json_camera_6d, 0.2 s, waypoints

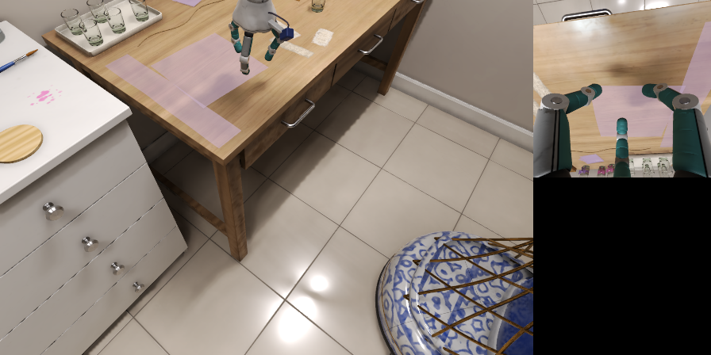R -36 -280 747, -11 48 87, -96 17 -22, 66, tips 0 -41 147, 35 20 147, -35 20 147. Camera 1289, 2 -56 -83
{"arm": {"position": [-0.036, -0.280, 0.747], "rotation": [0.257, 0.860, -0.441, -0.960, 0.174, -0.219], "gripper": 0.066, "thumb": [0.000, -0.041, 0.147], "index": [0.035, 0.020, 0.147], "middle": [-0.035, 0.020, 0.147]}}

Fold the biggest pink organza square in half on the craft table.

{"arm": {"position": [-0.034, -0.285, 0.761], "rotation": [0.243, 0.865, -0.439, -0.963, 0.162, -0.214], "gripper": 0.066, "thumb": [0.000, -0.041, 0.147], "index": [0.036, 0.020, 0.147], "middle": [-0.036, 0.020, 0.147]}}
